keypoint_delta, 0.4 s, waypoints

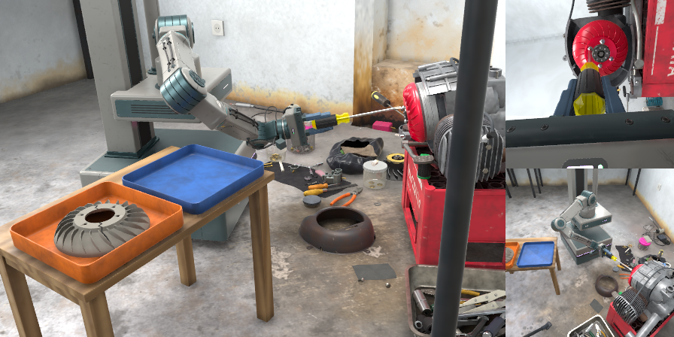R 195 558 1533, 98 -18 -11, 19 98 4, 31. Base. Camera 952, -2 42 91, 100 6 0

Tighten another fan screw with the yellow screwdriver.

R502501500509527534491475463 B500500500
